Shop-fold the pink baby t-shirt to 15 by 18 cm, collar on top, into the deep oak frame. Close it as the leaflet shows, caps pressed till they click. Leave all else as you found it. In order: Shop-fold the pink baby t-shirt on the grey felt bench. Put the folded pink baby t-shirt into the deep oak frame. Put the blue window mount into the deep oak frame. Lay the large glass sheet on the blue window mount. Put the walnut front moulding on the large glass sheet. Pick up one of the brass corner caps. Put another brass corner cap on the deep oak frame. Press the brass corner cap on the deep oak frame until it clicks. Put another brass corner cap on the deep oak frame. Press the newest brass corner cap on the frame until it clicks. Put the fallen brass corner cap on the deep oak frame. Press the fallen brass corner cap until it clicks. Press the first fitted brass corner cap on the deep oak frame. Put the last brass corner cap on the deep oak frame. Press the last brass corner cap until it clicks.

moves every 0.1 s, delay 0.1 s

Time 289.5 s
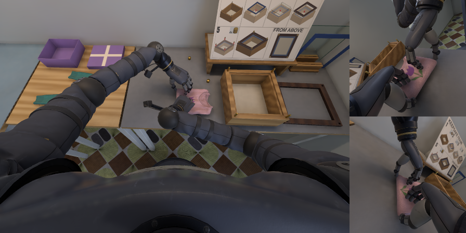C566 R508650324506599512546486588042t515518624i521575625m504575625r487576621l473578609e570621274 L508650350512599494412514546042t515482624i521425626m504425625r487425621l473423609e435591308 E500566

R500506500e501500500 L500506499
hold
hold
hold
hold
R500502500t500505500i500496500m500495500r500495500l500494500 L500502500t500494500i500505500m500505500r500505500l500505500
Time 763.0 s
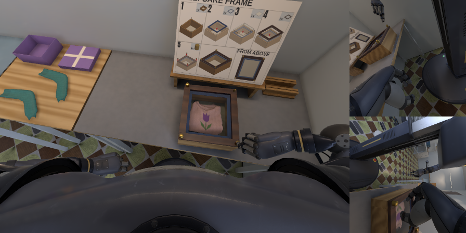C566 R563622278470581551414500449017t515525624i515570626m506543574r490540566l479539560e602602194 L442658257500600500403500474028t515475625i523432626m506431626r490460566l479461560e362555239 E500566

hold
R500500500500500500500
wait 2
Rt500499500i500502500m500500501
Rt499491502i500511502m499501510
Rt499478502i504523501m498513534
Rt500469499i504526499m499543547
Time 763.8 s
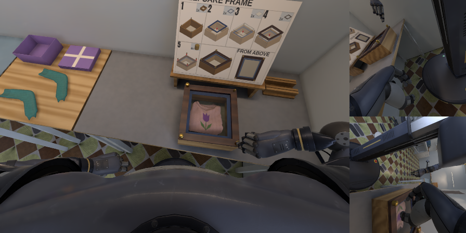C566 R563622278471582550414500450020t515523625i515573627m506543576r490540566l479539560e603602196 L442658257500600500403500474028t515475625i523432626m506431626r490460566l479461560e362555239 E500566

Rt501473497i507524497m499557539
Rt501483497i506515497m502549517
Rm502526502
Rm501510499
hold
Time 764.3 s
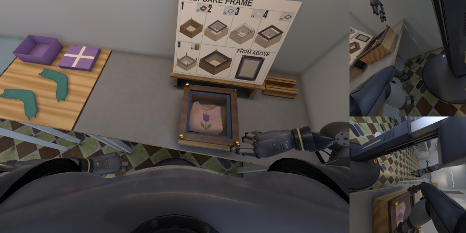C566 R563622278471582550414500450096t515488623i523604625m506603626r490540566l479539560e603602196 L442658257500600500403500474028t515475625i523432626m506431626r490460566l479461560e362555239 E500566

R500500500499500500500t500504501i500496500m500495500
R499500500497500499500i500496500m500495500
R499500500496501498500t500508501i500498500m500495500
R499500501494501496500t499506500m500495500
R499500501492501496500t499505500i501504498m500495500
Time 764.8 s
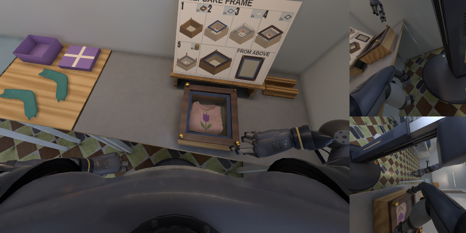C566 R563622278473584547413499450090t516493624i523596627m506601625r490540566l479539560e605601197 L442658257500600500403500474028t515475625i523432626m506431626r490460566l479461560e362555239 E500566

R499501501491501496500t500505500i501506498m500495500
R499501501491502495500t500506500i501509498m500495500
R499501501491501495500m500495500
R499501501491501495500t500505500m500495500
R499501501491502495500t500505500m500495500
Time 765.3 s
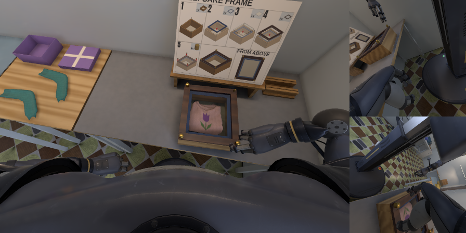C566 R562623278481592533412499452079t515502624i524600626m506593625r490540566l479539560e613600206 L442658257500600500403500474028t515475625i523432626m506431626r490460566l479461560e362555239 E500566

R499501501491502495500t500505500m500495500
R499501501491501496500t500505500m500495500
R498501502491501496500t500504500m500495500
R498501502491501495500t500504500m500495500
R499501501491502495500t500504500m500495500
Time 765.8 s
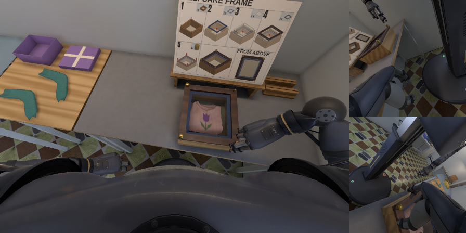C566 R562624278490598517411499455070t515509624i524602625m506585625r490540566l479539560e620597218 L442658257500600500403500474028t515475625i523432626m506431626r490460566l479461560e362555239 E500566

R499501501491502495500t500504500m500495500
R499502501491501496500t500503500m500495500
R499502501493501497500t500503500m500495500
R499503501496501498500t500503500m501495500
R499505500m501495500
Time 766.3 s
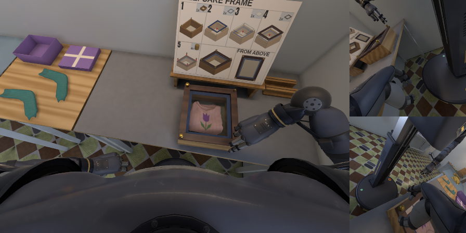C567 R562625278499600501410500457061t515514624i524602625m506578625r490540566l479539560e624595228 L442658257500600500403500474028t515475625i523432626m506431626r490460566l479461560e362555239 E500566

R500504500t500503500m500495500 L500500499
R500502499m500495500
Rt500502500m500495500
R500500500t500502500m500495500
Rt500502500m500495500
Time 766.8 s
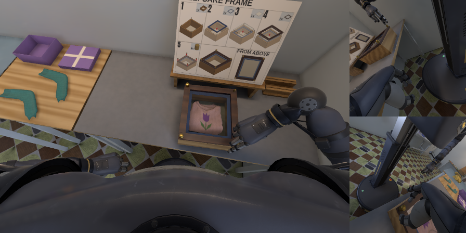C566 R562626278500600500409500458053t515518624i524602625m506570625r490540566l479539560e624595228 L442658256500600500403500474028t515475625i523432626m506431626r490460566l479461560e362555239 E500566

Rt500503500m500495500
Rm500495500
Rt500503500m500495500
Rm500495500
Rt500503500m500495500
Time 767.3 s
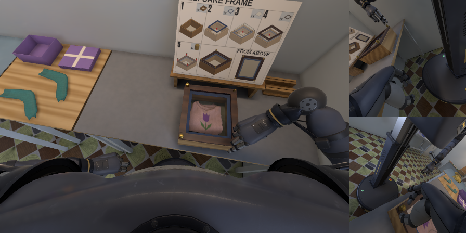C566 R562626278500600500409500458046t515521624i524602625m506562625r490540566l479539560e624595228 L442658256500600500403500474028t515475625i523432626m506431626r490460566l479461560e362555239 E500566

Rt500503500m500495500
Rt500503500m500497500
Rt500503500
Rt500503500
Rt500503500
Rt500503500
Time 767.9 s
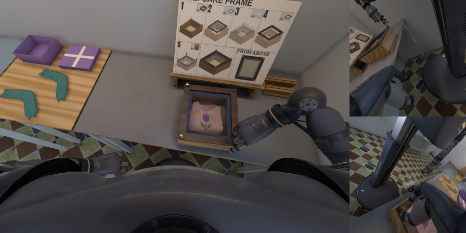C566 R562626278500600500409500458038t515526624i524602625m506556625r490540566l479539560e624595228 L442658256500600500403500474028t515475625i523432626m506431626r490460566l479461560e362555239 E500566

Rt500503500
Rt500503500
Rt500503500
Rt499503500
hold
Rt500503500
Rt500503500
Rt500503500
Rt500503500
Rt500503500
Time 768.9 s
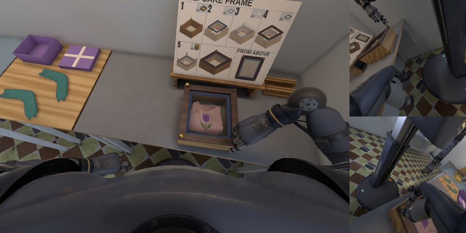C566 R562626278500600500409500458029t515535624i524602625m506556625r490540566l479539560e624595228 L442658256500600500403500474028t515475625i523432626m506431626r490460566l479461560e362555239 E500566

Rt500501499i499500500m500498499
Rt500505498i500497501m500496498r500500498l500500498
Rt500501500i500497500m500501500r499500500l501500500
Ri500498500m500502501r500500501
Ri500500499m500502501r500500501l500500501
hold
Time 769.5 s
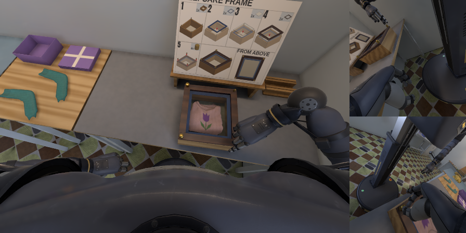C566 R562626278500600500409500458023t515538624i523596627m506556625r490540566l479539559e624595228 L442658256500600500403500474028t515475625i523432626m506431626r490460566l479461560e362555239 E500566

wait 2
Rt500503499i500506498m500498499r500500499
Rt501508497i500503499m500495498r500500497l501500498
Rt501512495i500501500m499494497l501500497
Rr500500497
Ri500501500r500500497l501500497
Rt500498501i500504499m501500500r500500497
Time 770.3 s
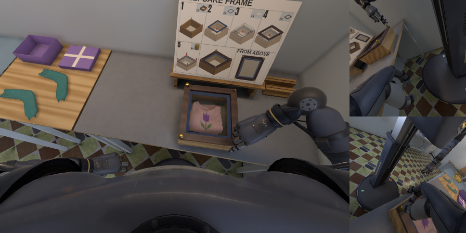C566 R562626278500600500409500458013t516546621i523596627m506552623r490540563l479539557e624595228 L442658256500600500403500474028t515475625i523432626m506431626r490460566l479461560e362555239 E500566

Rt499493502i500506498m501502501r500500497l500500498
Rt499494502r500501498l500501498
Rt499497501i500503499m500501500l500501499
Rt500505499i501500500m499498499r500502499
Rt501509497i500498501m499495498r500501499l500501499
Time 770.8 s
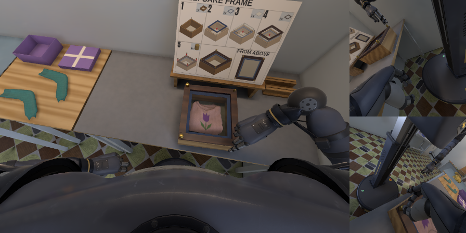C566 R562626278500600500409500458020t516541623i523598627m506554624r490541560l479540554e624595228 L442658256500600500403500474028t515475625i523432626m506431626r490460566l479461560e362555239 E500566

Rr499501498l500501498
Rm500497499r499501498
Rt499498500i500503499m501500500r500501497l500501498
Rt498490503i501506498m501504502r500499503l500499503
Rt498492503i501501498r500498509l500498508
Ri500498499
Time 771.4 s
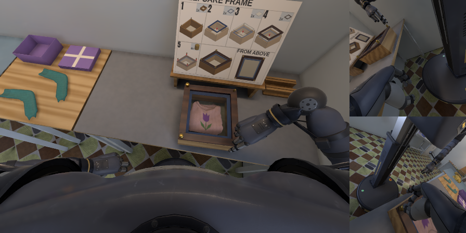C566 R562626278500600500409500458017t516543622i523599626m506552624r490542557l478541552e624595228 L442658256500600500403500474028t515475625i523432626m506431626r490460566l479461560e362555239 E500566

Ri500496500
Ri500495500
Ri500495500l501500500
Ri500496500
Ri500495500
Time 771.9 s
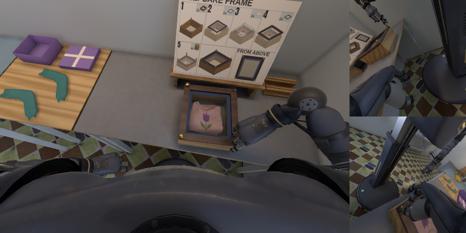C566 R562626278500600500409500458021t515538624i524592625m507555625r490540566l479539560e624595228 L442658256500600500403500474028t515475625i523432626m506431626r490460566l479461560e362555239 E500566

Ri500495500
Ri500495500
Rt500498500i500495500
Ri500495500
Ri500495500
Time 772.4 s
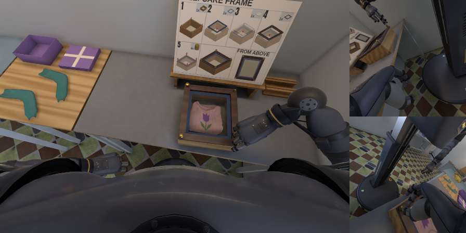C566 R562626278500600500409500458018t515537624i524585625m507555625r490540566l479539559e624595228 L442658256500600500403500474028t515475625i523432626m506431626r490460566l479461560e362555239 E500566

Rt500498500i500495500
Ri500495500
Ri500495500
Rt500499500i500495500
Ri500495500
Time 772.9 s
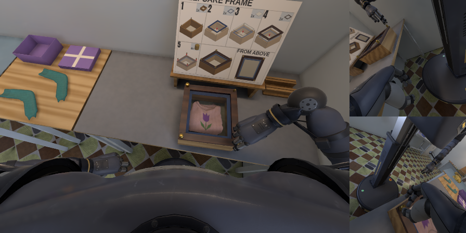C566 R562626278500600500409500458017t515534624i524577625m507555625r490540566l479539559e624595228 L442658256500600500403500474028t515475625i523432626m506431626r490460566l479461560e362555239 E500566

Ri500495500
Rt501499500i500495500
Ri500495500
Ri500495500
Rt500499500i500495500
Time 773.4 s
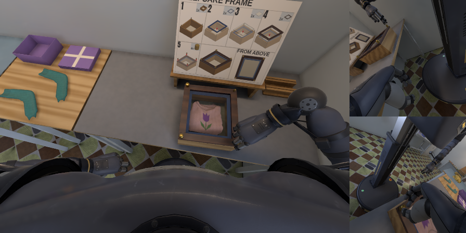C566 R562626278500600500409500458014t515533624i524569625m507555625r490540566l479539559e624595228 L442658256500600500403500474028t515475625i523432626m506431626r490460566l479461560e362555239 E500566

Ri500495500
Ri500495500
Ri500495500
Ri500495500
Ri500494500
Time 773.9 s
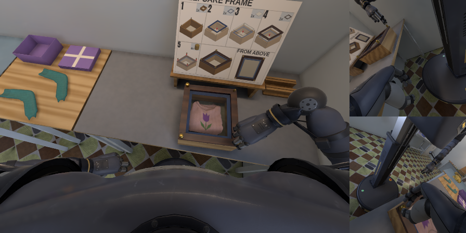C566 R562626278500600500409500458011t515533624i524562626m507555625r490540566l479539559e624595228 L442658256500600500403500474028t515475625i523432626m506431626r490460566l479461560e362555239 E500566

Ri500498500
Rt500506499i500498499m499498499r500500499l500500499
Rt500502500i500498500m500501500r501500500l500499500
Rt500500501i500502500m500505500r500500501
Rr500500501l500500501
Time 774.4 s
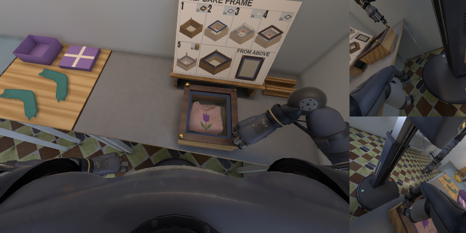C566 R562626278500600500409500458006t515536624i524557625m506555625r490540566l479539559e624595228 L442658256500600500403500474028t515475625i523432626m506431626r490460566l479461560e362555239 E500566

Rt500498500
hold
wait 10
Rt500503500i500498500m500498500
Rt501507498i500497499m500497499r500500499l500500499
Rt500501500i500498500m500498500
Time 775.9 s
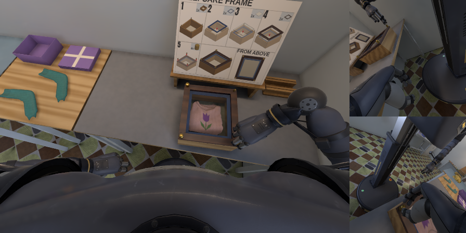C566 R562626278500600500409500458010t515534624i524559625m506559625r490540566l479539560e624595228 L442658256500600500403500474028t515475625i523432626m506431626r490460566l479461560e362555239 E500566

Rt500504499i500498499m500498499
Rt501512496i499494498m499494497r500501498l501500498
Rt500500501i500500501m500501500r500500501l501500500
Rt500504499i499498500m500497500r500500499l501500500
Rt499494502i500502501m500502502r500500501l500500501
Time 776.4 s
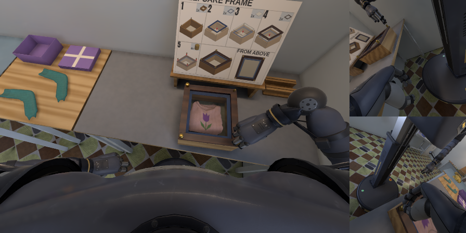C566 R562626278500600500409500458000t516542623i523556625m506556624r490540565l479539559e624595228 L442658256500600500403500474028t515475625i523432626m506431626r490460566l479461560e362555239 E500566

Rt500502499i500498499m500499500
Rt499496502i501501501m500501501r500500501l500500501
Rt500501500i500499500m500499500
Rt501506498i499497499m500496499r500500497l500500498
Rt500499500i500501500m500501500r499500500l500500501
Ri501501500r500500501l500500501
Ri501502501m500502501l500500501
